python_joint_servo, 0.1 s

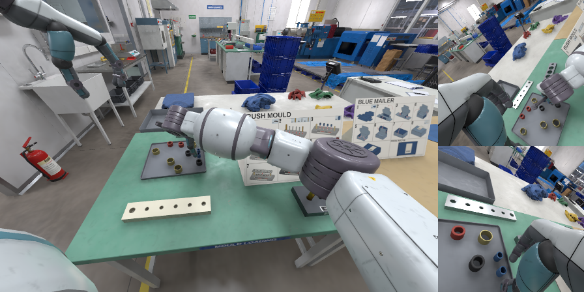R joints 108 -9 -89 85 42 -95 94, 660 357 907, 0 -1 -100, 100 -4 0, 22, tips 21 29 153, 22 87 155, 9 55 92. L joints 16 80 63 128 92 -103 29, 449 489 1253, 0 0 -100, -100 0 0, 75, tips 22 -10 153, 30 -106 155, 6 -105 154. Torso joints 412. Base. Head 26 39. Camera 222 38 1374, 70 33 -64, 43 -90 0
right.servo_j([1.889, -0.158, -1.554, 1.478, 0.736, -1.663, 1.633])
right.gripper.move(0.022)
right.move_thumb(0.021, 0.029, 0.153)
right.move_index(0.022, 0.087, 0.155)
right.move_middle(0.009, 0.055, 0.092)
left.servo_j([0.271, 1.393, 1.100, 2.226, 1.609, -1.799, 0.513])
left.gripper.move(0.075)
left.move_thumb(0.022, -0.010, 0.153)
left.move_index(0.030, -0.106, 0.155)
left.move_middle(0.006, -0.105, 0.154)
torso.move(0.412)
base.move(0.000, 0.000, 0.000)
head.move(0.447, 0.689)

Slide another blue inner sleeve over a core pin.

right.servo_j([1.882, -0.162, -1.560, 1.463, 0.720, -1.642, 1.644])
right.move_thumb(0.022, 0.029, 0.153)
right.move_index(0.023, 0.087, 0.155)
left.servo_j([0.271, 1.392, 1.099, 2.227, 1.609, -1.799, 0.514])
